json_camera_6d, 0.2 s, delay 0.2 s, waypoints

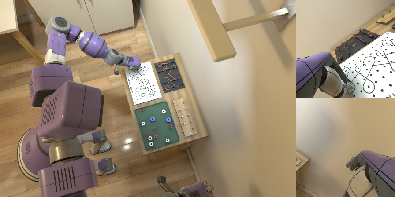R 156 332 833, 0 33 94, 96 -26 9, 96, tips 15 -12 123, 21 106 124, 4 106 125, -13 107 122. L -77 -175 1395, 6 31 95, -96 28 -4, 0, tips 15 -37 125, 16 -58 126, 7 -45 63, -11 -43 56. Base. Camera 1298, 0 -33 -94
{"right": {"position": [0.156, 0.332, 0.833], "rotation": [-0.273, -0.909, 0.316, 0.962, -0.257, 0.091], "gripper": 0.096, "thumb": [0.015, -0.012, 0.123], "index": [0.021, 0.106, 0.124], "middle": [0.004, 0.106, 0.125], "ring": [-0.013, 0.107, 0.122]}, "left": {"position": [-0.077, -0.175, 1.395], "rotation": [0.279, 0.906, -0.318, -0.959, 0.282, -0.037], "gripper": 0.000, "thumb": [0.015, -0.037, 0.125], "index": [0.016, -0.058, 0.126], "middle": [0.007, -0.045, 0.063], "ring": [-0.011, -0.043, 0.056]}, "base": [0.000, 0.000, 0.000]}

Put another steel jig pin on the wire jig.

{"right": {"position": [0.157, 0.332, 0.832], "rotation": [-0.272, -0.909, 0.316, 0.962, -0.256, 0.090], "gripper": 0.096, "thumb": [0.015, -0.012, 0.123], "index": [0.021, 0.106, 0.124], "middle": [0.004, 0.106, 0.125], "ring": [-0.013, 0.107, 0.122]}, "left": {"position": [-0.077, -0.181, 1.376], "rotation": [0.280, 0.906, -0.317, -0.959, 0.281, -0.042], "gripper": 0.010, "thumb": [0.015, -0.030, 0.125], "index": [0.015, -0.064, 0.126], "middle": [0.007, -0.044, 0.070], "ring": [-0.011, -0.042, 0.061]}, "base": [0.000, 0.000, 0.000]}
